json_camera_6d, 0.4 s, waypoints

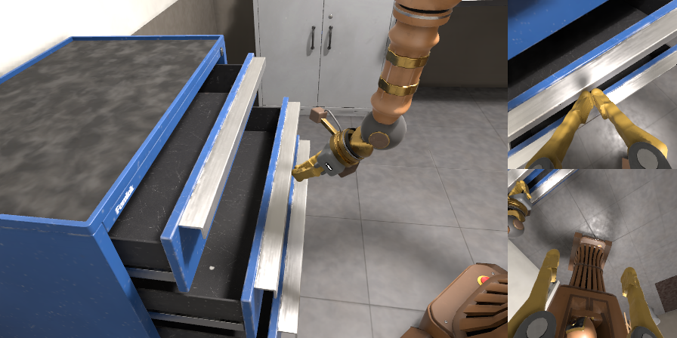R 405 -328 589, 6 77 63, 81 -41 42, 100. L 100 7 727, -56 36 74, 49 -58 65, 0. Camera 1137, -6 -77 -63
{"right": {"position": [0.405, -0.328, 0.589], "rotation": [-0.580, -0.486, 0.654, 0.812, -0.406, 0.419], "gripper": 0.100}, "left": {"position": [0.100, 0.007, 0.727], "rotation": [-0.662, -0.735, -0.148, 0.493, -0.575, 0.652], "gripper": 0.000}}

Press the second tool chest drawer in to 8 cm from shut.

{"right": {"position": [0.405, -0.328, 0.589], "rotation": [-0.580, -0.486, 0.654, 0.812, -0.406, 0.419], "gripper": 0.100}, "left": {"position": [0.033, 0.004, 0.737], "rotation": [-0.659, -0.737, -0.150, 0.493, -0.574, 0.654], "gripper": 0.000}}
